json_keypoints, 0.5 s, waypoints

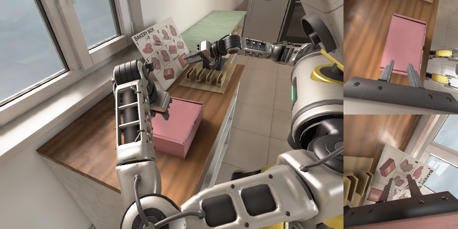R 515 -307 165, 91 3 -41, 30 64 71, 34. L 452 94 153, 2 -48 -88, -100 -4 1, 36. Base. Camera 199 489 525, 37 -69 -63, -90 -43 -5
{"right": {"points": [405.2, -310.9, 214.3, 506.4, -324.9, 145.8, 522.6, -290.1, 184.1]}, "left": {"points": [450.0, 151.7, 258.0, 424.0, 92.8, 152.9, 479.7, 95.1, 152.6]}, "base": [0.0, 0.0, 0.000]}

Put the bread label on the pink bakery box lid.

{"right": {"points": [380.8, -403.3, 196.6, 495.5, -421.3, 155.8, 495.9, -368.9, 170.0]}, "left": {"points": [468.0, 132.3, 276.6, 444.7, 99.5, 160.9, 494.4, 102.0, 160.8]}, "base": [-0.1, -0.1, 0.000]}
